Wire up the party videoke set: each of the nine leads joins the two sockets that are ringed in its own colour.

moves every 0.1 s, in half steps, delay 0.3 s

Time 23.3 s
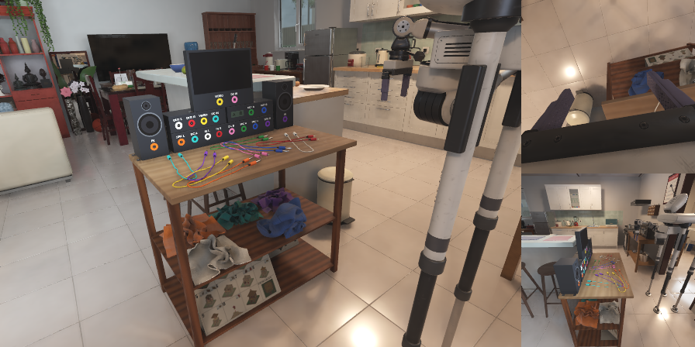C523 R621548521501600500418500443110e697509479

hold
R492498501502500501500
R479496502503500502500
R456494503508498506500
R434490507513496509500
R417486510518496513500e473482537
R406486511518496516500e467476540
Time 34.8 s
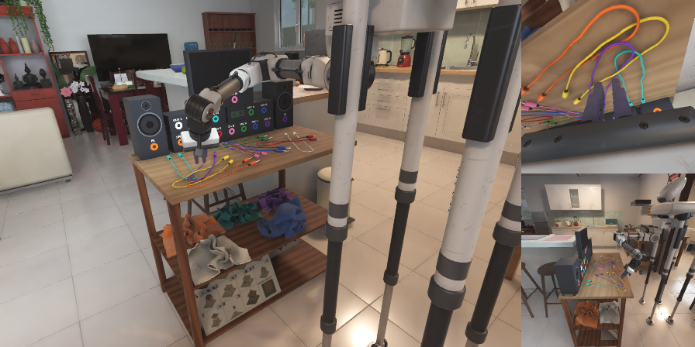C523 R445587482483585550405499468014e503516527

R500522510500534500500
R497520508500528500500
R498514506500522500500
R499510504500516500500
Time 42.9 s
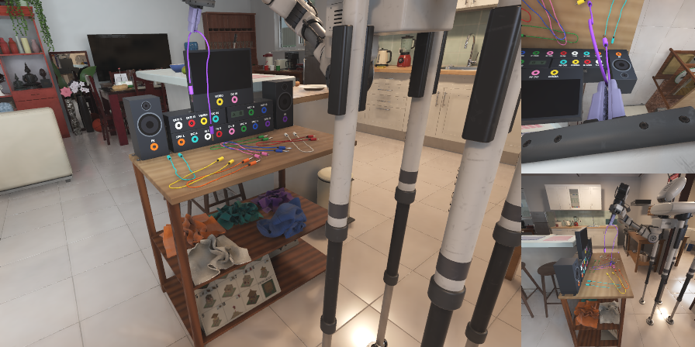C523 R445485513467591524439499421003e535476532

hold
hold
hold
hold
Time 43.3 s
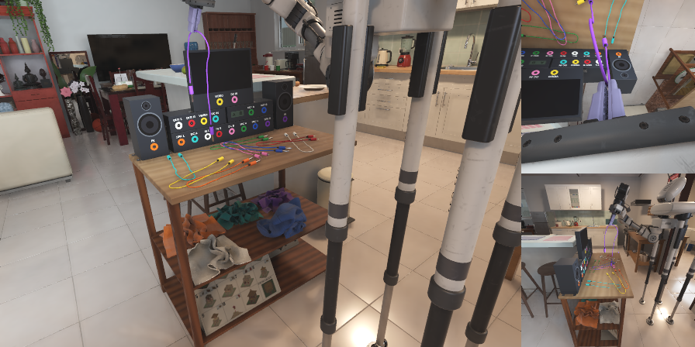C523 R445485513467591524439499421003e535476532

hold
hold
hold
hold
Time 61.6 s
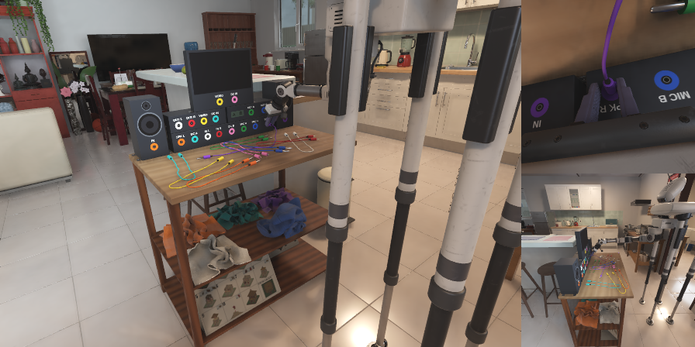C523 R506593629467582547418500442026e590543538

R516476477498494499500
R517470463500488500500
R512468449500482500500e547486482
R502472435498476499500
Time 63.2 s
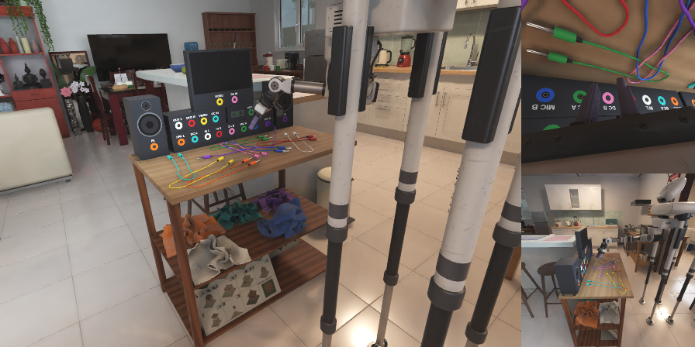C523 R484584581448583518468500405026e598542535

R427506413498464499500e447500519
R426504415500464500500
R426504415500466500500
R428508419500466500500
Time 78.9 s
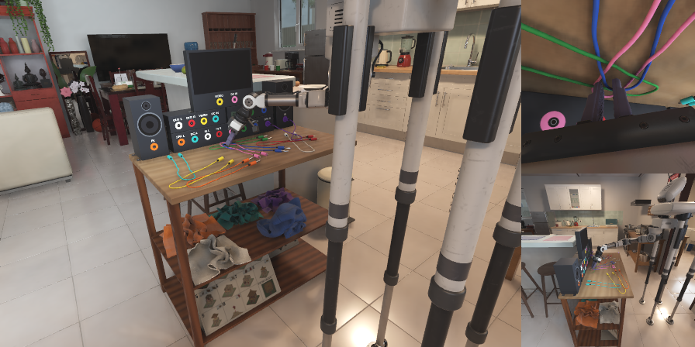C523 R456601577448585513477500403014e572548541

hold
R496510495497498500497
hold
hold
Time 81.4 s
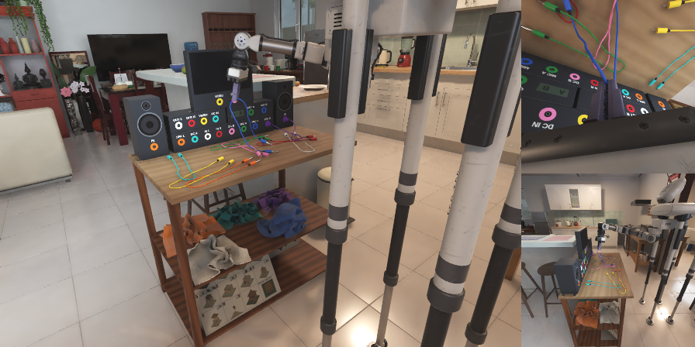C523 R471547563480598506470499405003e570510545

R500426497500540500500e485450490
R500424497500540500500e485448487
R500424497500540500500e483448486
R500424497500540500500e479450485
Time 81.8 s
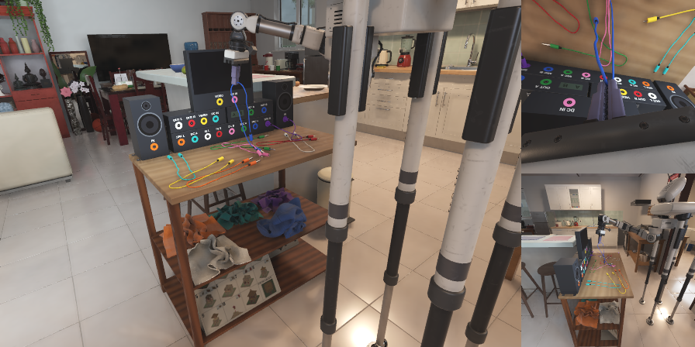C523 R472531562485598509448499415003e567499544

R500426497500542500500e478450482
R498428496500542500500e478450479
R498426496500540500500e476450478
R500430497500536500500e476454478
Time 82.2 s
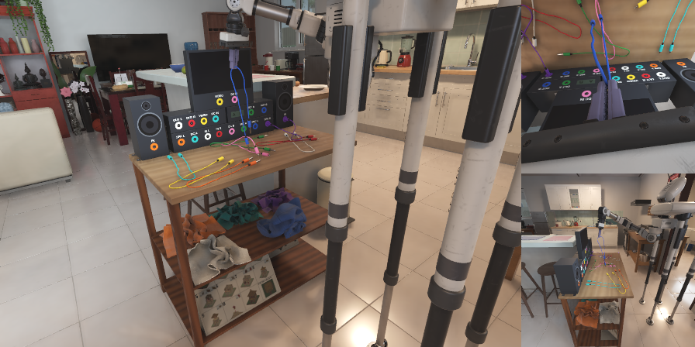C523 R472516561488598513426500433003e564489541

R500438497500532500500e477460481
R500450500500528500500e480468483
R498460499500522500500
R500474500500516500500
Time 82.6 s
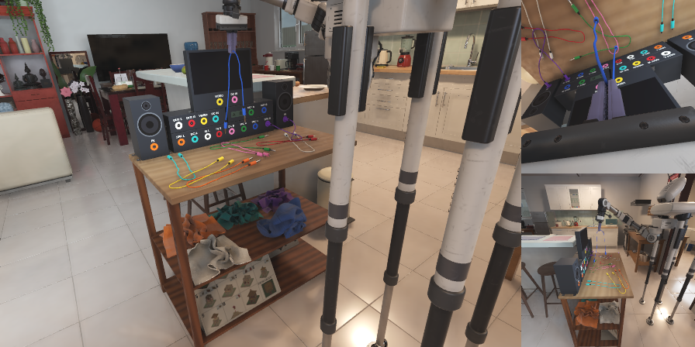C523 R472501561492598515411500455003e559479537

R500482500500510500500
R500492500
hold
hold
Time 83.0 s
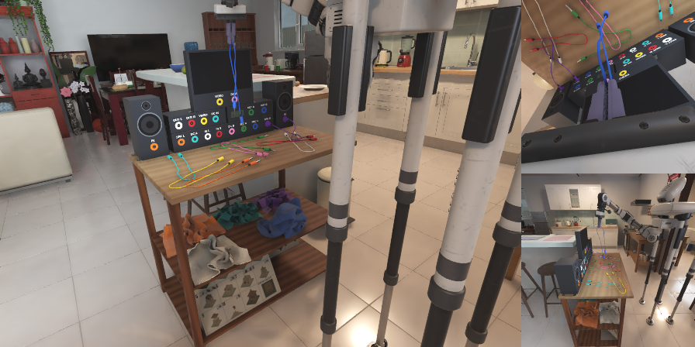C523 R472494561494598516405500468003e556473534

hold
hold
hold
hold
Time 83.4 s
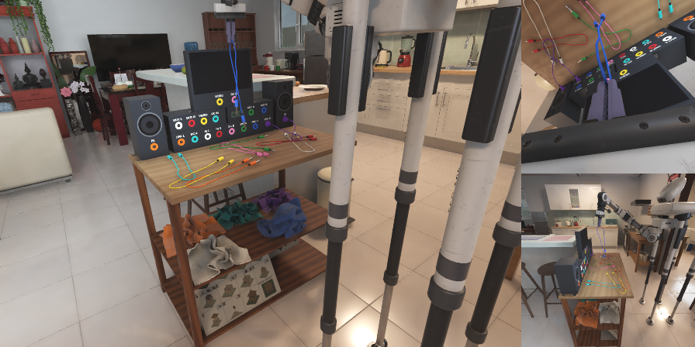C523 R472493561495599516405500469003e555473534

hold
hold
hold
hold
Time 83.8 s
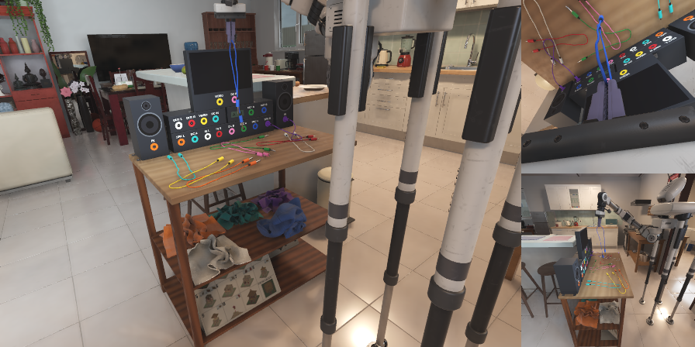C523 R472493561495598516405500469003e555473534

hold
hold
hold
hold
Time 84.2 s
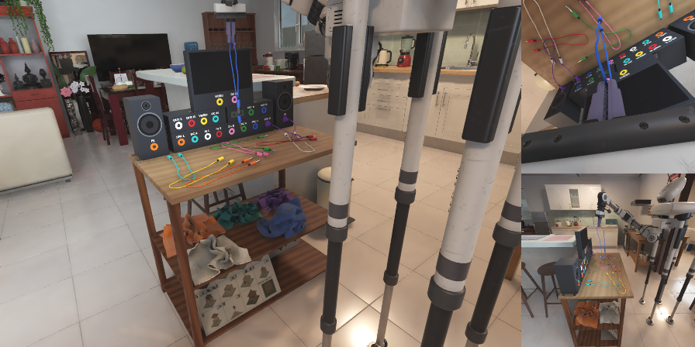C523 R472493561495599516405500469003e555473534

hold
hold
hold
hold
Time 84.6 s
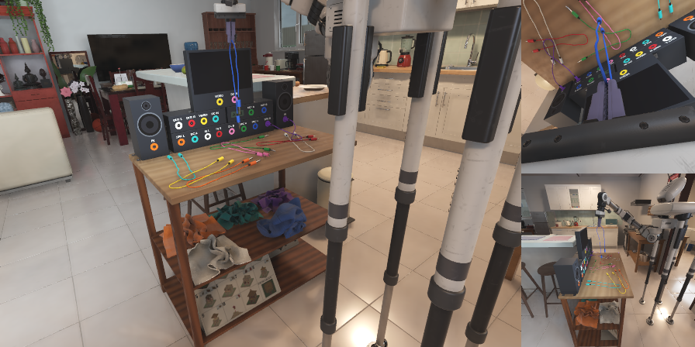C523 R472493561495599516405500469003e555473534

hold
hold
hold
hold
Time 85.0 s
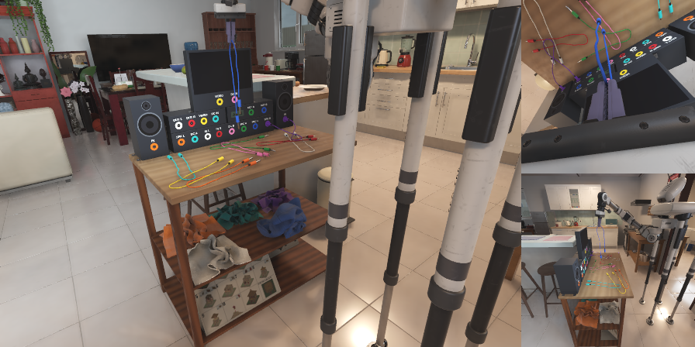C523 R472493561495599516405500469003e555473534

hold
hold
hold
hold
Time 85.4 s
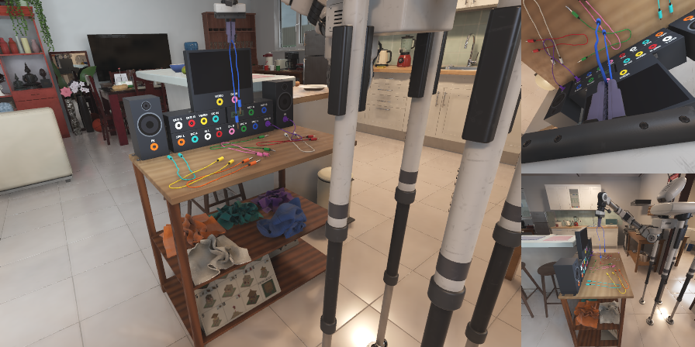C523 R472493561495599516405500469003e555473534

hold
hold
hold
hold
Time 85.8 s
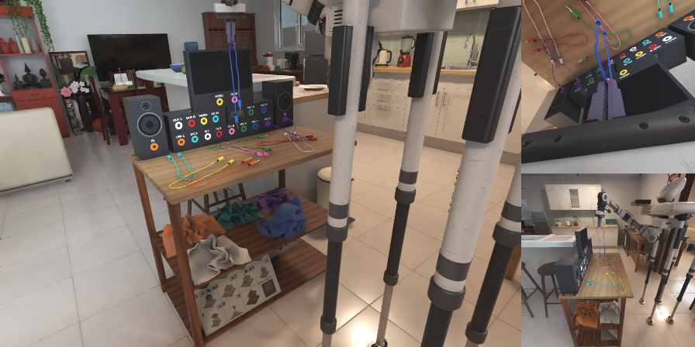C523 R472493561495599516405500469003e555473534

hold
R492500497
R485500494
R471500489
R459500485
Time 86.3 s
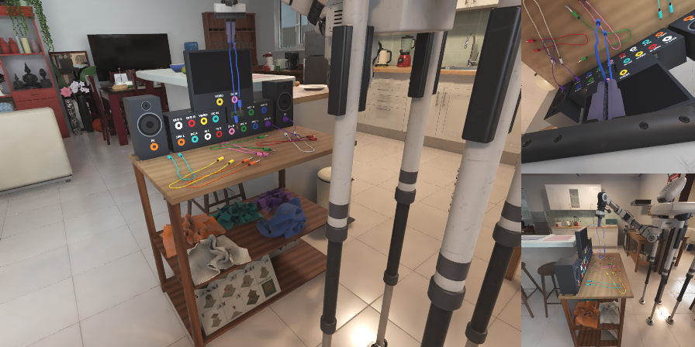C523 R472493561495599516405500469003e555473534

R443498477
R429500472e437492485
R416502467502500501500e426492479
R408508464e417498475
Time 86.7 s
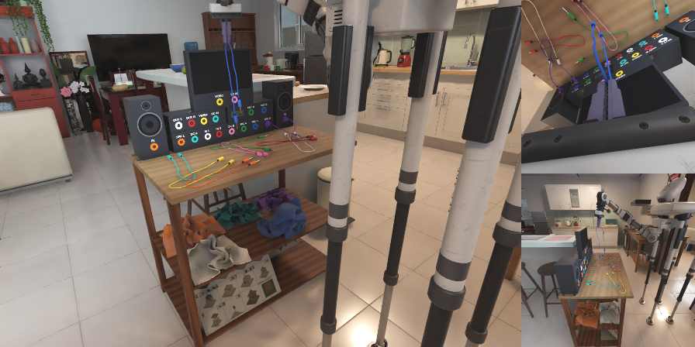C523 R466493559495599516405500469003e550473533

R406518463
R410528465502500501500
R418538466
R429546472
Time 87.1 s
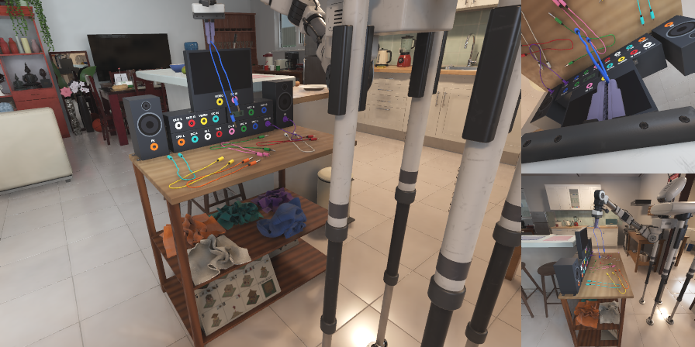C523 R450494552495598517405500469003e535472530

R452556481502500501500e468522497
R475562490e496520509
R504564498
R525566506
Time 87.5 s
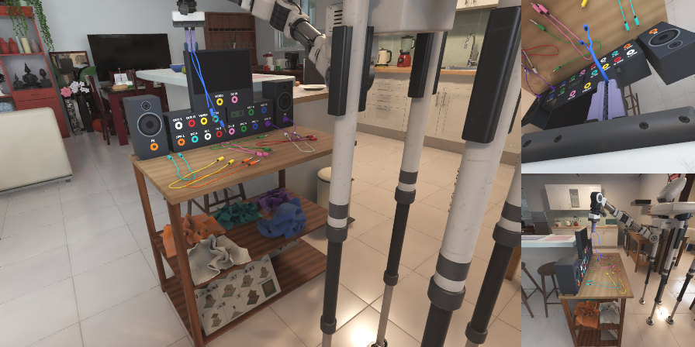C523 R434501546495598517405500469003e520476526

R551564514500502500500
R568562522e580520543
R585560526502500501500e594516540
R594560530e601520538
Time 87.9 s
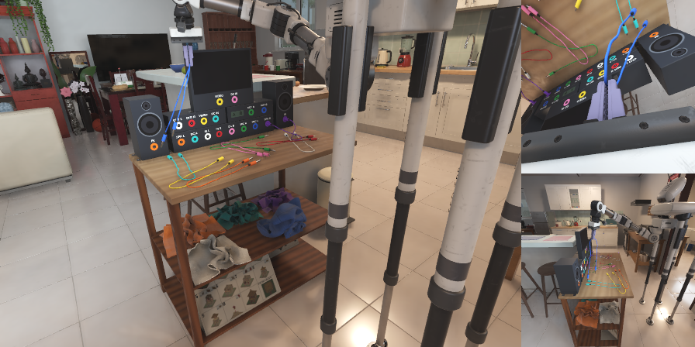C523 R433514545494598518405500470003e523481530

R596562531501500498500e598524531
R591564531501500498500e596526524
R588570528e592530519
R586570527502500501500e591530513
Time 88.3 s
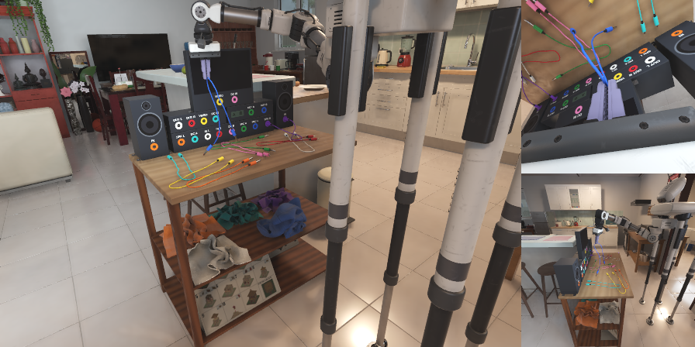C523 R449526549493598520405500470003e541485538

R585576526
R582580526
R577584526501500498500
R574584523e573538498
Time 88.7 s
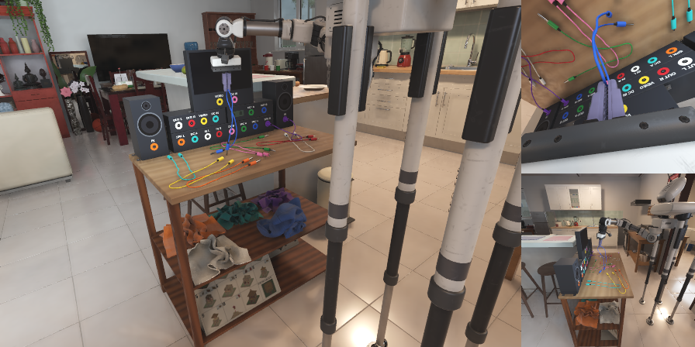C523 R466540555493598521405500470003e560491542

R573586522503500500500e568538494
R573584522e570540491
R570582523e564542489
R568578522e562536485
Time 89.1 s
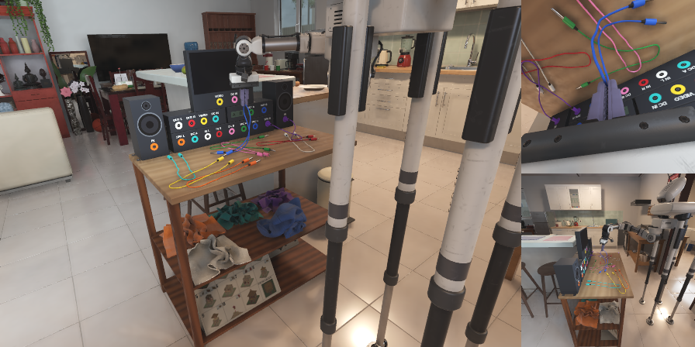C523 R482556560493597522405500470003e576499543

R568576522503500500500e559536483
R566574520e558532480
R565572519
R562568520
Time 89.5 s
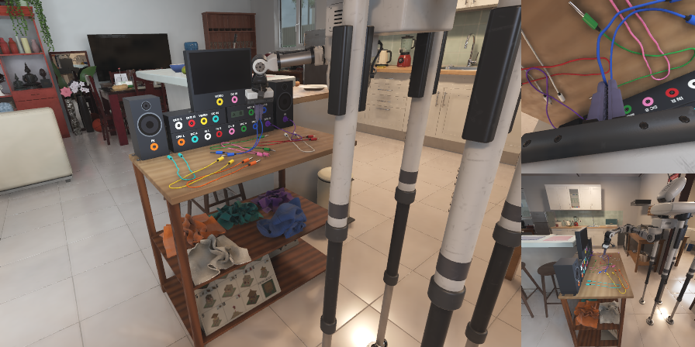C523 R496573565493597522405500470003e590507540

R554560517502500501500
R547552516
R538542512e528516485
R530534509
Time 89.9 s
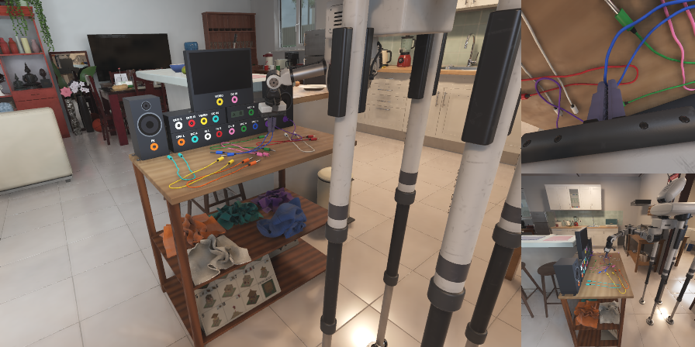C523 R509587569493597523405500470003e600514536

R521522505501500498500
R514516505
hold
hold
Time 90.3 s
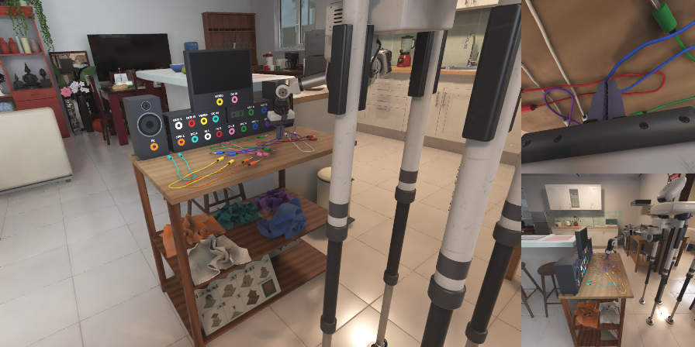C523 R517596571492597524405500470003e606518533

R500500500
hold
hold
hold
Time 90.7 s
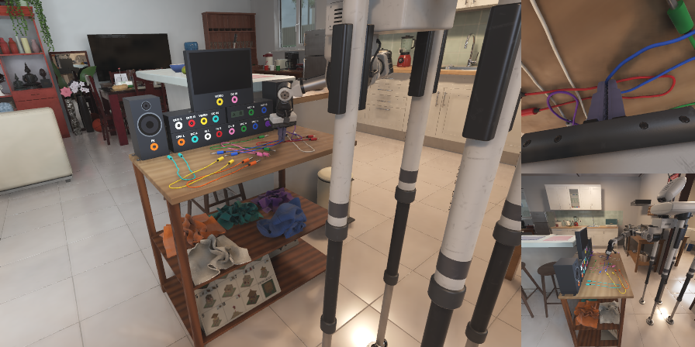C523 R519598572493597525405500470003e607520532

R500500500500500500523
hold
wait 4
R501498498
R501494498
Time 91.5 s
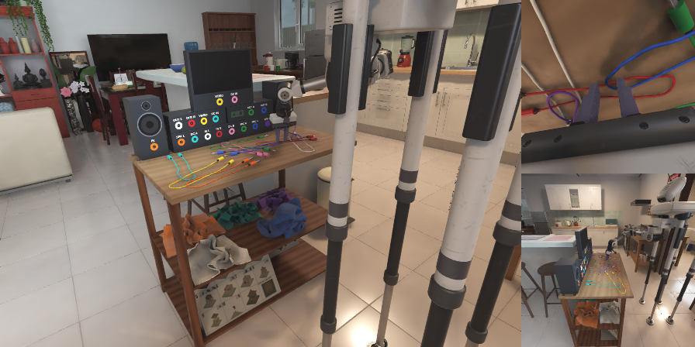C523 R519598572493597525405500470026e607520533

R500490497
R496482495502496501500
R493474490502494501500
R483464486503488502500
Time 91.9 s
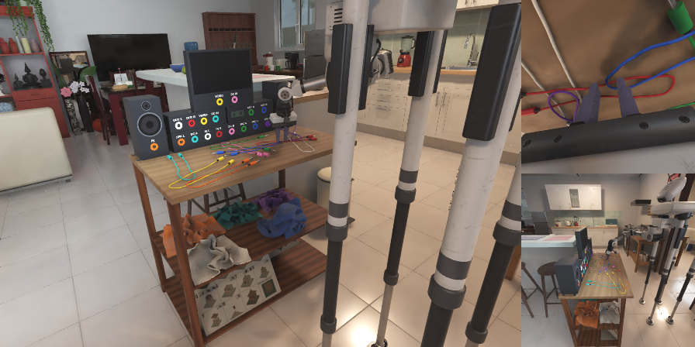C523 R519598572493597525405500470026e608519532

R471460482503480502500
R461462479503472502500e492476504
R450468477505466503500e484478508
R441476475508462503500
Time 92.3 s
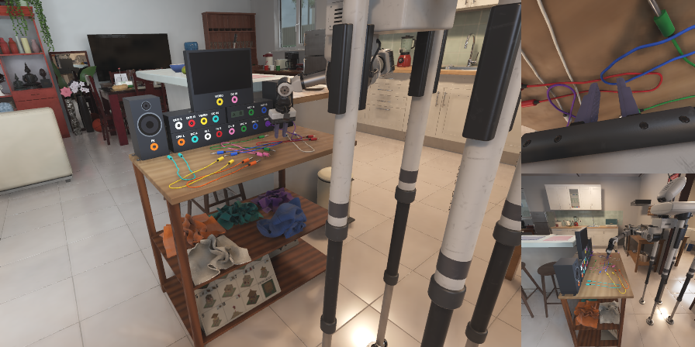C523 R517592569490596526407500464026e608517532

R435480474507460505500
R434490472507458505500
R431494473507458505500
R430498474505458506500e468506517
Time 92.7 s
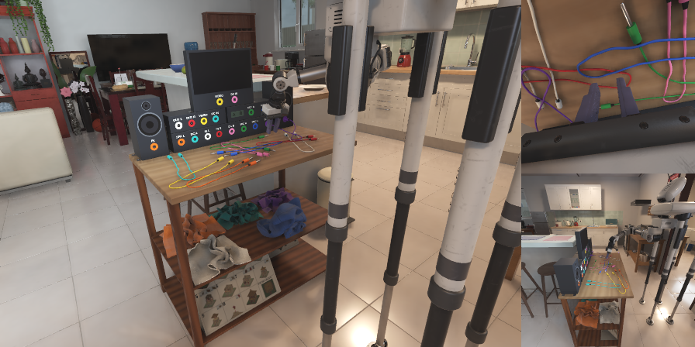C523 R506586565482595526418500443026e605513534

R430498474505458506500e466506517
R431500473504458508500e467510516
R429498472504460508500e461514517
R429502472504460508500e464514516
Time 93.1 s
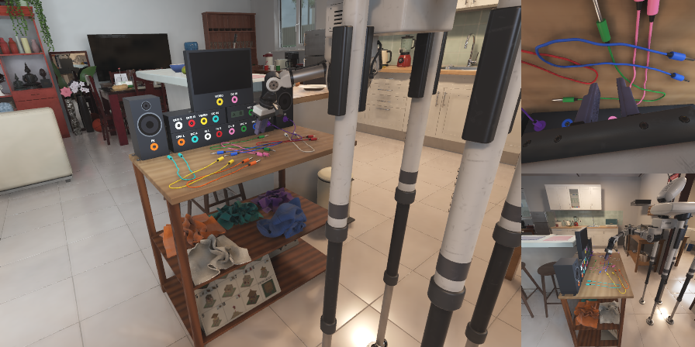C523 R493585559471593523438500422026e599515537

R430500474504458508500
R430500474503458510500
R430502474501458508500
R435506478501460508500
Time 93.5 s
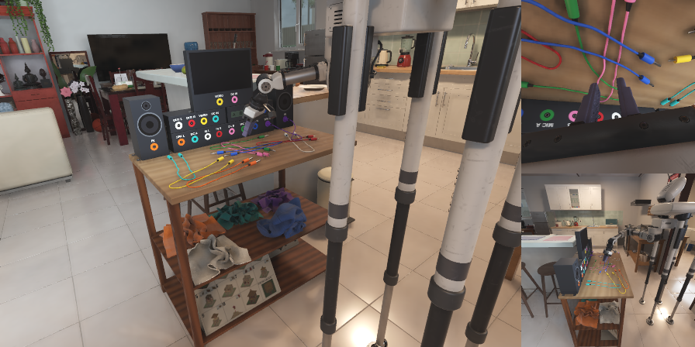C523 R478585554461591516463500407026e592517540

R440512481501460508500
R452520485501460508500e465530507
R459524488501462508500e469530505
R472526495500468507500e479530502
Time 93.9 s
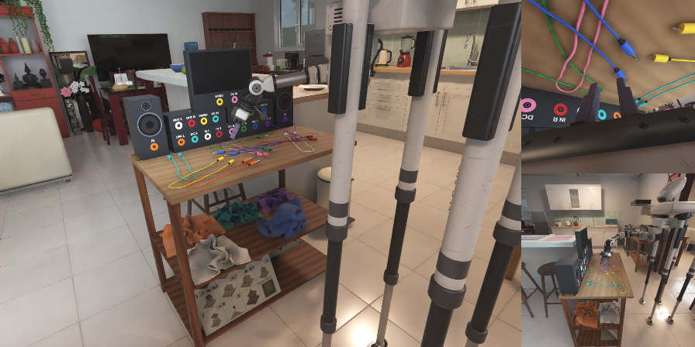C523 R465586549453588504491500400026e583521543

R480524498499476504500
R490520500500484503500
R496514499500488503500
hold
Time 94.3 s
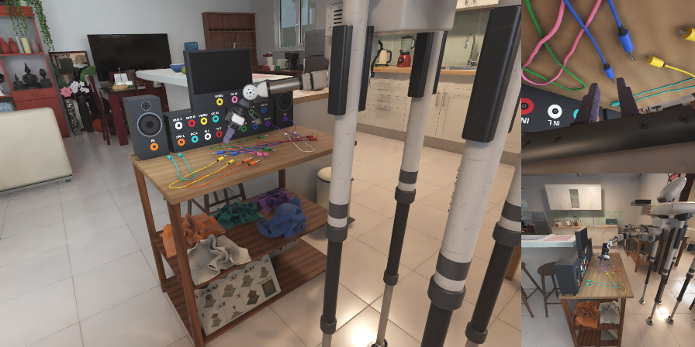C523 R457590547448585492516500401026e577528544

R500502500
hold
hold
R496506499498500499500
